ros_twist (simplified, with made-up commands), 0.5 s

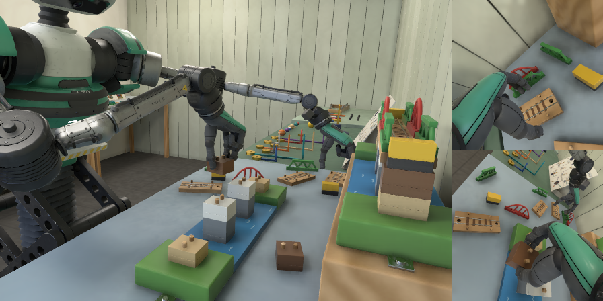R 457 98 121, 0 0 -100, 25 97 0, 39, tips 15 19 124, 24 73 125, 7 73 125, -10 41 58, -21 40 53. L 698 448 49, 0 1 -100, -100 6 0, 73, tips 15 -3 125, 24 -90 126, 7 -91 125, -10 -40 66, -22 -39 59. Base. Camera 770 -601 331, -38 89 -23, 92 40 2

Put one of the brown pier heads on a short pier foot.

right_twist: {linear: {x: 0.122, y: 0.143, z: -0.020}, angular: {x: 0.01, y: -0.01, z: 0.42}}
right_gripper: {position: 0.025}
right_thumb: {thumb_x: 0.000, thumb_y: 0.000, thumb_z: 0.000}
right_index: {index_x: 0.000, index_y: 0.000, index_z: 0.000}
right_middle: {middle_x: 0.000, middle_y: 0.000, middle_z: 0.000}
right_ring: {ring_x: 0.000, ring_y: 0.002, ring_z: -0.002}
right_little: {little_x: -0.001, little_y: 0.002, little_z: -0.002}
left_twist: {linear: {x: 0.000, y: 0.000, z: 0.000}, angular: {x: 0.00, y: 0.00, z: 0.00}}
left_gripper: {position: 0.073}
left_thumb: {thumb_x: 0.000, thumb_y: 0.000, thumb_z: 0.000}
left_index: {index_x: 0.000, index_y: 0.000, index_z: 0.000}
left_middle: {middle_x: 0.000, middle_y: 0.000, middle_z: 0.000}
left_ring: {ring_x: 0.000, ring_y: 0.000, ring_z: 0.000}
left_little: {little_x: 0.000, little_y: 0.000, little_z: 0.000}
cmd_vel: {linear: {x: 0.000, y: 0.000}, angular: {z: 0.000}}
